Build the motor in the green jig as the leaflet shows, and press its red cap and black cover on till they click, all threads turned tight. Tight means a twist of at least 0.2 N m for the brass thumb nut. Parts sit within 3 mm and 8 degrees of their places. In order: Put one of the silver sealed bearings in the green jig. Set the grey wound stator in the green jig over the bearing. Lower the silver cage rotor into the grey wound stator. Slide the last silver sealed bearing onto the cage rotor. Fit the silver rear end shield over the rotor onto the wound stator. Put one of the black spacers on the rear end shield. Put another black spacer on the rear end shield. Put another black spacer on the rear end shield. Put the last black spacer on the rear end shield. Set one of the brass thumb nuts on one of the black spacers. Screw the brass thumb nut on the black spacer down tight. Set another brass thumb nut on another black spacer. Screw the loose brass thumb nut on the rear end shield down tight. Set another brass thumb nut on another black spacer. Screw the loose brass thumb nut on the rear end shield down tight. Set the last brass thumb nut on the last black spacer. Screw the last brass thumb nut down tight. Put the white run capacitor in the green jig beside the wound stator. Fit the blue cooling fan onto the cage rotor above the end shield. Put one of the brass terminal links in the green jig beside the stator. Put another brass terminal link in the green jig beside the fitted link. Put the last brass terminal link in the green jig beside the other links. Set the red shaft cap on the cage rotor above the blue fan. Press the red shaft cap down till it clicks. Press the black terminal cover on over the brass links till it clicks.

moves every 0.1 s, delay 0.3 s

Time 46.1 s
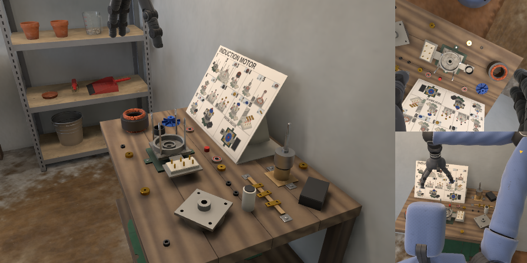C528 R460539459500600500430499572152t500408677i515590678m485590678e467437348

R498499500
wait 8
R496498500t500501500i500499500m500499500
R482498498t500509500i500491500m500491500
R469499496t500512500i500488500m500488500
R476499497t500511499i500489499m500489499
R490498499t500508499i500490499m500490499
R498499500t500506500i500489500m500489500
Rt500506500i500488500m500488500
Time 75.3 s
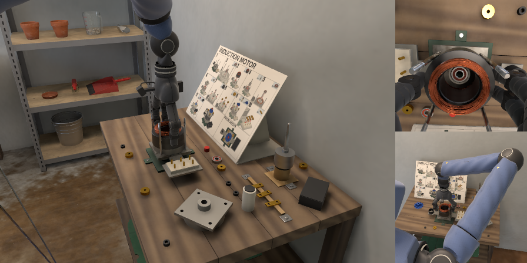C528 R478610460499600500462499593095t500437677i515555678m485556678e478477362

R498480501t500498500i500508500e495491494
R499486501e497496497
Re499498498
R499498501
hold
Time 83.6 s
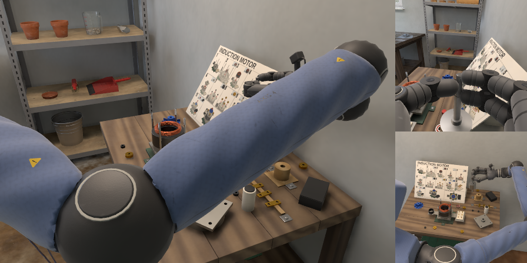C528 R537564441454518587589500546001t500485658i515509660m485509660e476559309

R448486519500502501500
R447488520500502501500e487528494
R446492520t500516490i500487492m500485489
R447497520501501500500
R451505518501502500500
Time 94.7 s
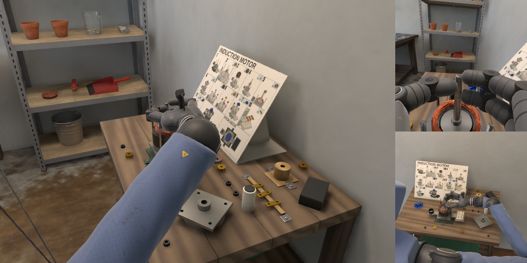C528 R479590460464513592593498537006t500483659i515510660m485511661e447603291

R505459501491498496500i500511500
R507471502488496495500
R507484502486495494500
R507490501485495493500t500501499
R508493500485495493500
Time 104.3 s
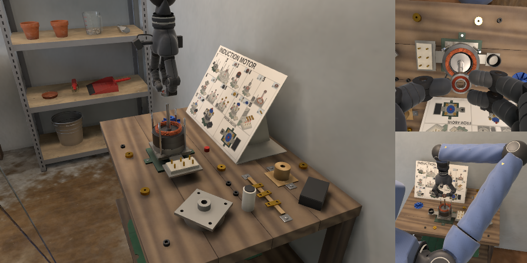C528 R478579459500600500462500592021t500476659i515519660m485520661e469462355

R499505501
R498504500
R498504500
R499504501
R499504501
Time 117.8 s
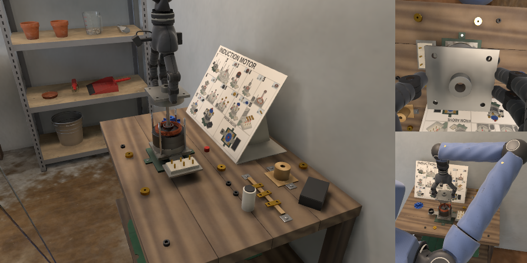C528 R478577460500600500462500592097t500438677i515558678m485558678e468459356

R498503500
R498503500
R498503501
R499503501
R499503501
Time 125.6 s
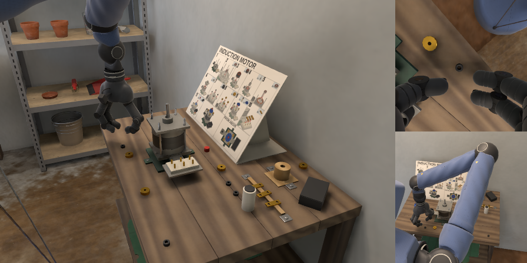C528 R438621476500600500408500539031t500471659i515525660m485524660e477478393

R498499501500499500500
hold
R499499501500500500500
R499500501t500504500i500496500m500495500
R500505500i500495500
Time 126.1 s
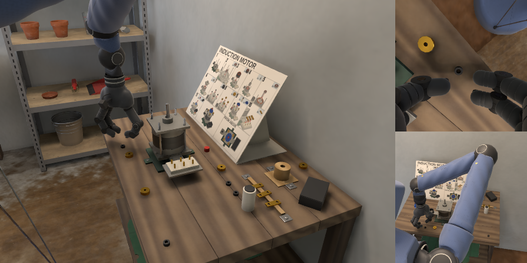C528 R437624476500600500408500538028t500474659i515525660m485524660e478482394

R501510500t500504500i500495500m500495500
R501514500t500503500i500495500m500495500e504510503
R501516500t500503500i500495500m500495500e503510505
R500513500t500503500i500495500m500495500
R498508500t500504500i500495500m500495500
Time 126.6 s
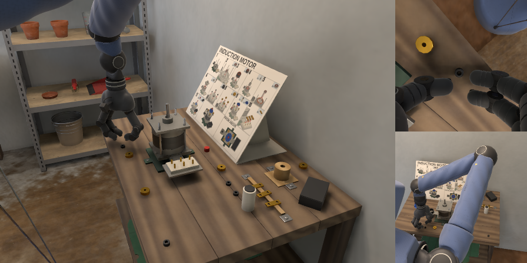C528 R438627476500600500408500538019t500478659i515520660m485519660e479484394

Rt500504500i500495500m500495500
R499500501t500504500i500495500m500495500
Rt500504500i500495500m500494500
Rt500500499i500499499m500499499
R499499500t500502498i500498498m500500499
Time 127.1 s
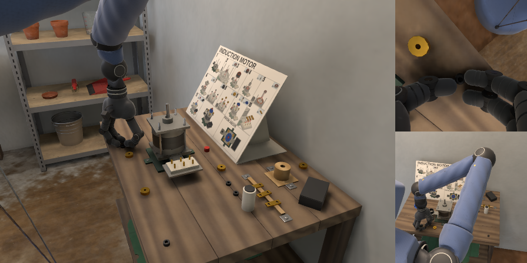C528 R438633476500600500408500538007t500483659i515513660m485512660e480487396

Rt500502497i500497497m500500498
Rt500504498i500496498m500498499
hold
R499498501
R501492503
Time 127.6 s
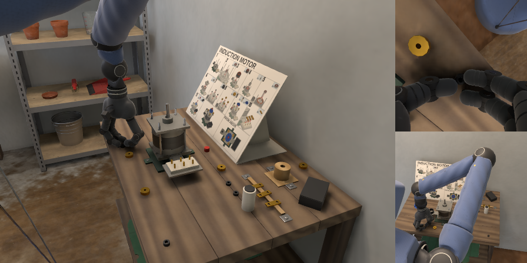C528 R438633476500600500408500538004t500484658i515513660m485509659e480487396

R505485506
R513474510
R520463514
R528456514e490473487
R533454511e489472484
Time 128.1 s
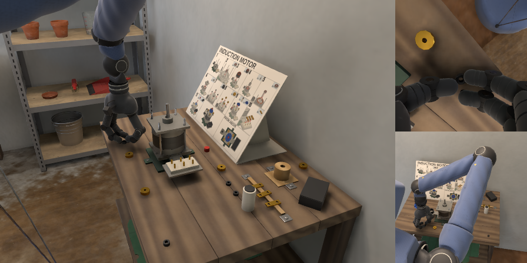C528 R440628478500600500408500538003t500484659i515513661m485507659e480485396

R538455504e491476479
R541458497e492479476
R544462490e493482474
R543469486e494487475
R539476485e496492478
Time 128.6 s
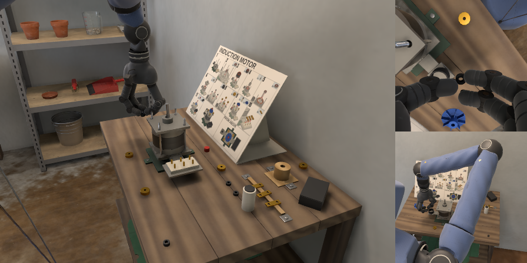C528 R459604482500600500408500538003t500484659i515513661m485507659e474471387

R532485486e498496483
R523493490e500499491
R513499496
R505501499
hold
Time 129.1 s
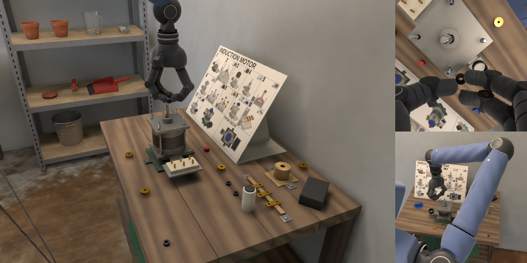C528 R480591475499600500408499538003t500484659i515513661m485507659e471464374

Rt500502499i500494497
hold
R499499501
R500501500
R500503499
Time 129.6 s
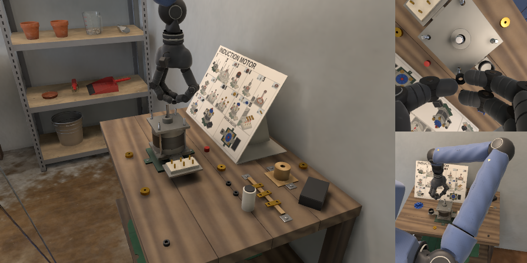C528 R483592474500600500408500538003t500484659i515513661m485507659e472464373

R499504499
R499504500
R499504501
R499504501
R498504501
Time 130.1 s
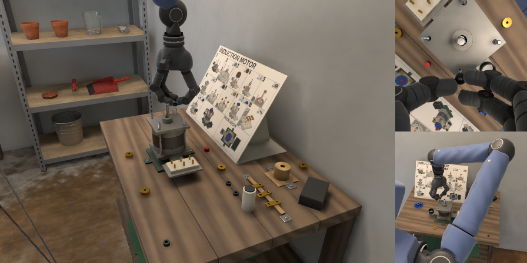C528 R483594473500600500408500538003t500484659i515512661m485507659e472465373

R498504501
R499504500
R499505500
R498505501
R498505501
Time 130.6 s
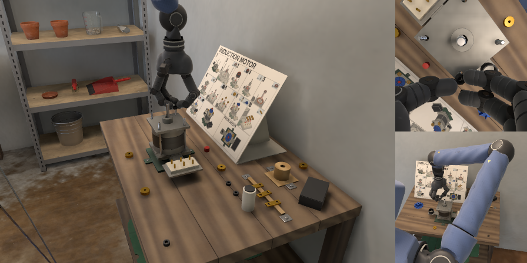C528 R483596474500600500408500538004t500483659i515512660m485507659e473467373

R498504500
R498504500
R498503500
hold
hold
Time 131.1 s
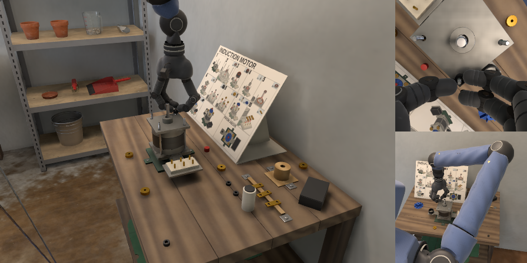C528 R483600474500600500408500538004t500483659i515512660m485507659e474469374

hold
R499498501t500502499i500498499
Rt500500499i500499500
Rt500498500i500502500m500502500
R499497501t500497500i500503500m500503500
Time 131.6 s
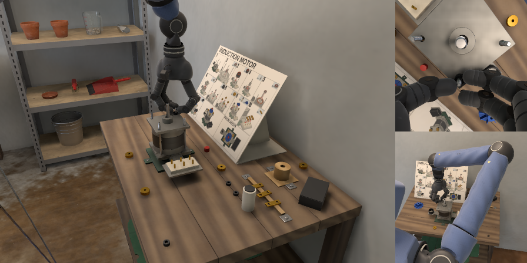C528 R483601473500600500408500538004t500483659i515511660m485507659e475470374

R499491501t500495500i500506500m500507500e497495499
R499484500t500490500i500512500m500515501e495491498
R498472497t500494499m500514501e492486493
R498463493e489482487
R499464483e489483478
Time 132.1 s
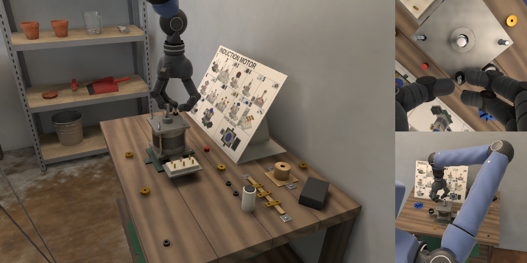C528 R484598474500600500408500538012t500479659i515516660m485512659e474469374

R499473471e491488469
R499486458e493495459
R499497448e495501451
R498507444e496507449
R498513444e496511449
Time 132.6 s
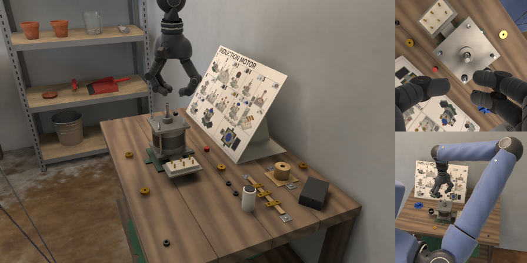C528 R483582463500600500408500538028t500474658i515525660m485524660e468459363

R498518446e496515452
R498520447e495516452
R498522448e494519453
R498524447e493521453
R498525448e492522454
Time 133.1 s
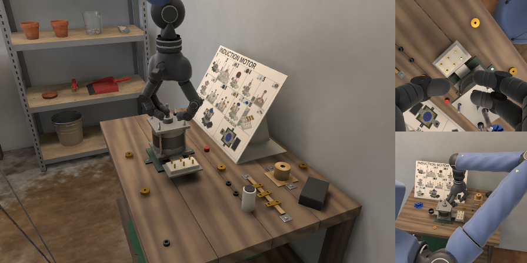C528 R483589432500600501408500538028t500474658i515525660m485524660e465463334

R498526449e491524456
R499528449e489526456
R498528450e487527457
R498529451e486528458
R498529453e485531459
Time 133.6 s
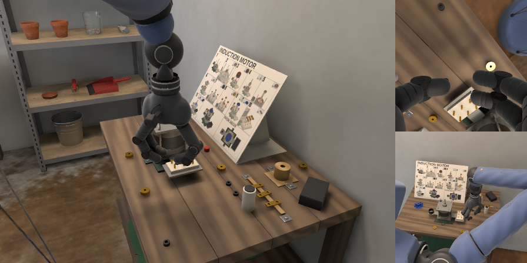C528 R483604403500600501408500538028t500474658i515525660m485524660e460474308

R498525461e488539462
R498521470e490544465
R499515480e493534477
R499509489e496522486
R499503497e499511494
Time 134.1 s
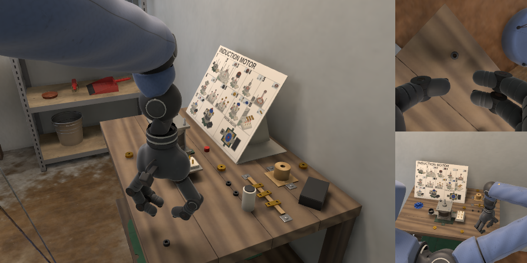C528 R483620378500600501408500538028t500474658i515525660m485524660e452491284

R498500500
hold
hold
R500504500t500506500i500495499m500496500
R501510500
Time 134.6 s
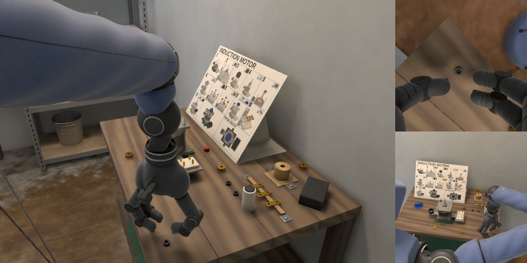C528 R483624373500600500408500538028t500474658i515525660m485524660e451501278

R501514500t500505500i500495500m500495500
R500516500t500503500i500495500m500495500
R500512501t500502500i500496500m500495500
R499507501t500502500i500495500m500495500e501510498
Rt500503500i500495500m500495500e499510496
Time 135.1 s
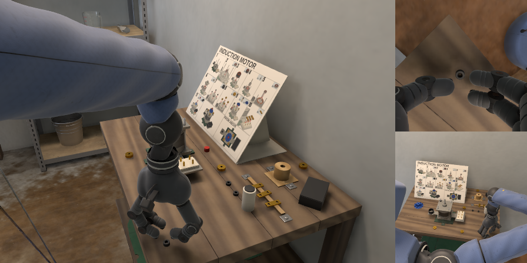C528 R484629373500600500408500538018t500480658i515520660m485520660e452503278

Rt500504500i500495500m500495500
Rt500504500i500495500m500495500
Rt500504500i500495500m500495500
R499499501t500499500i500500499m500495501
Rt500501499i500498499m500501500
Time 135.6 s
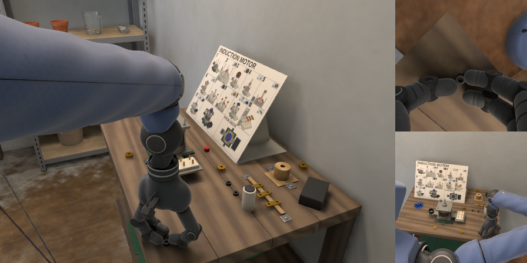C528 R484632373500600500408500538006t500484659i515513660m485512660e453507278

Rt500503498i500497498m500500499
hold
R499497501t500504498i500496498m500499499
R499492502
R498484505
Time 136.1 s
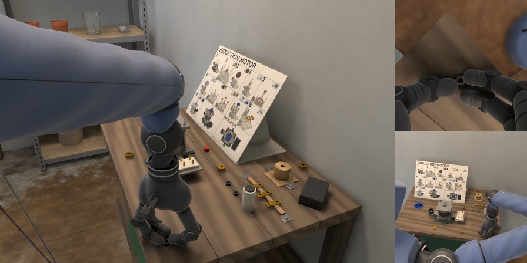C528 R484633373500600500408500538004t500484659i515513660m485509660e453507278

R497473515
R496465527e508478517
R494464539
R493466547
R492470550e520477540
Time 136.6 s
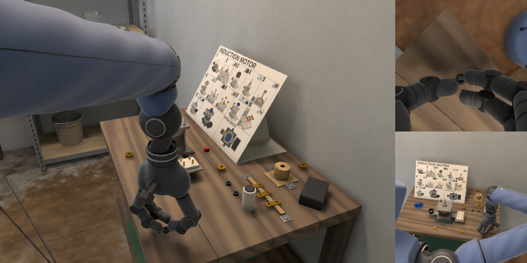C528 R483624377501600500408500538004t500484659i515513661m485509659e453504279

R492472551e518476541
R492474552e517478542
R492475553e516480543
R492476554e515481545
R491478554e513483546
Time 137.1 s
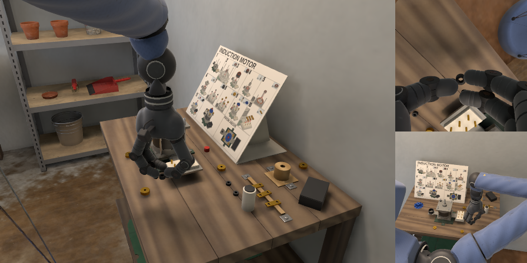C528 R480607403501600499408501538004t500484659i515513661m485509659e463488301

R491480553e511486545
R492481551e509488544
R493484545e507490539
R494489537e506494531
R495494525
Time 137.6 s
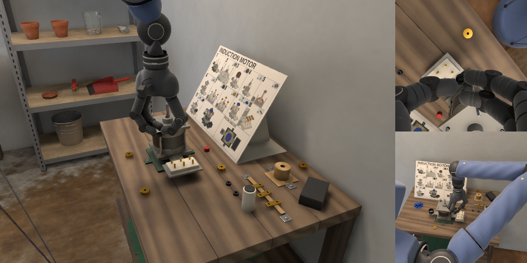C528 R475595433500600499408500538004t500484659i515513661m485509659e471476329

R497498515
R498499507
hold
hold
hold
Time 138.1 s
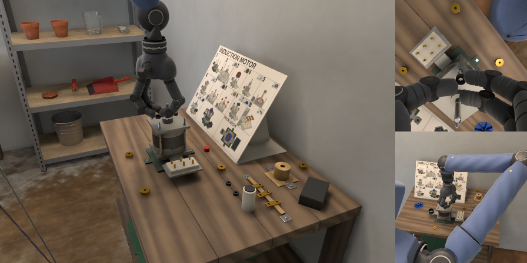C528 R473592448500600500408500538004t500484659i515513661m485509659e473472345

R500501501
R501503500
R500504500
R499504500
R498504501
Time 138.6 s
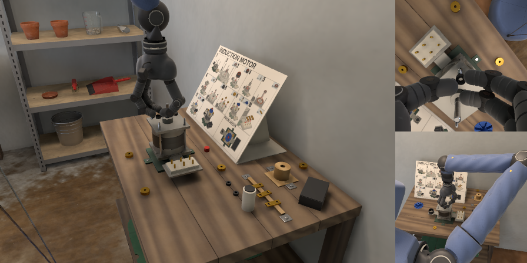C528 R473592448500600500408500538004t500484659i515513661m485509659e474473345

R498503501
R499503501
R499504500
R499504500
R498504501
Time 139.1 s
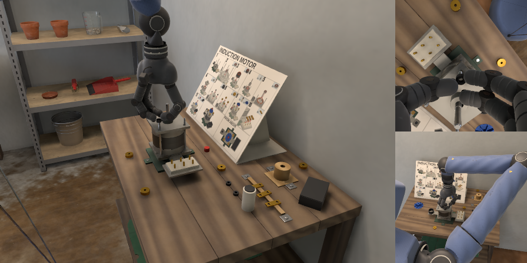C528 R474595448500600500408500538004t500484659i515513661m485509659e475474346

R498504501
R499503501
R499503501
R498504501
R498504500
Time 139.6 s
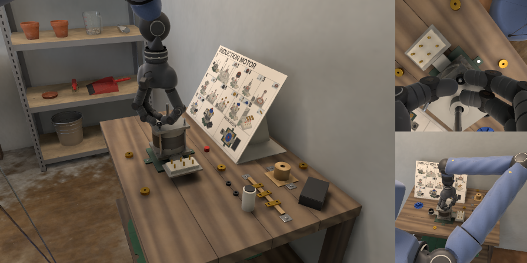C528 R474598448500600500408500538004t500484659i515513661m485509659e476476346

R499503500
R499501501
hold
hold
hold
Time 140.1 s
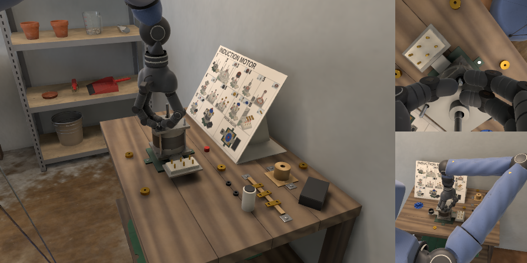C528 R474600448500600500408500538004t500484659i515513661m485509659e477478346

Rt500502499i500498499
Rt500499500i500499500
Rt500498500i500502500m500502500
R499497500t500497500i500503500m500503500e498497500
R499491500t500493500i500508500m500510501
R498484501t500491500i500511500m500514501
R500478500500498500500
R505476497499495500500m500507500
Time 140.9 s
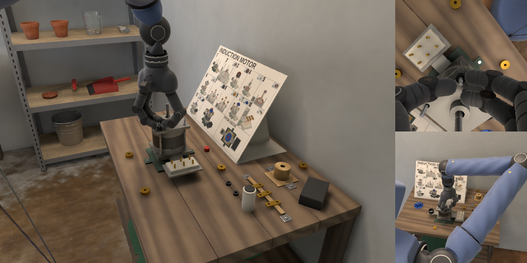C528 R474600448500600500408500538008t500482659i515515661m485511659e476477347

R514483493499489500500m500503500
R522494490500482500500i500500499
R530506485500475500500e498503486
R535514482500471500500e500506487
R536519482500470500500e503511488
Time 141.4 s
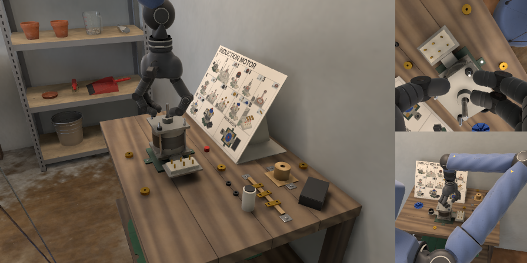C528 R478590446500600500403500526028t500473659i515525661m485524660e473472343

R537522481500469499500e504513490
R536526481500469499500e505514493
R536529481500469499500e506515495
R536532481500469499500e510526493
R535533482500471499500e512533491
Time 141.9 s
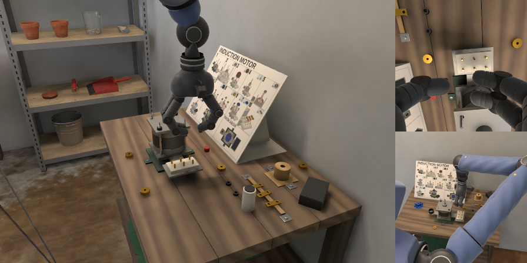C528 R499600436499600500404499470028t500473659i515524660m485524660e473476337

R530533485500475499500e511529495
R522529489500481499500e509526496
R512521494500488499500e508525495
R504512497500494499500e506521495
R500505499
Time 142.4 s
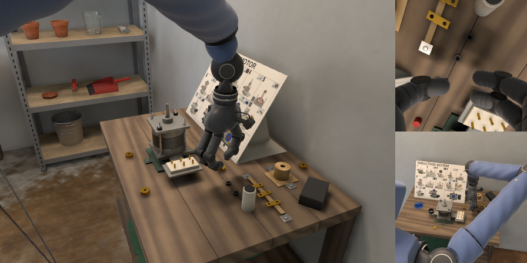C528 R518618426499600500433499426028t500473659i515524660m485524660e478488335

R499501501
hold
hold
R499504501t500505499i500496500m500496500
R499510501t500506499i500495500m500495500
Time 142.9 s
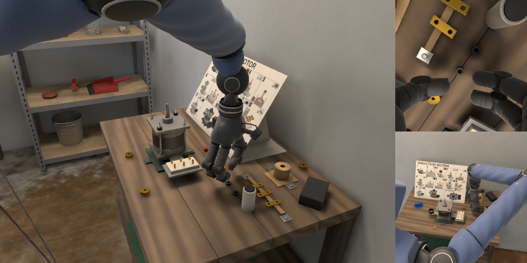C528 R521624425500600500439500421028t500473659i515524660m485524660e480496333

R499515501
R499516501t500503500i500495500m500495500
R498512501t500502500i500495500m500495500
R498507501t500503500i500495500m500495500
Rt500503500i500495500m500495500
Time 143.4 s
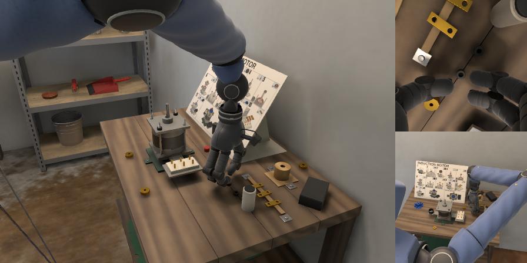C528 R521629425500600500439500421018t500479658i515520660m485520660e481498334

Rt500504500i500495500m500495500
Rt500504500i500495500m500495500
Rt500504500i500495500m500495500
Rt500499500i500500499m500495500
Rt500501498i500498498m500500499
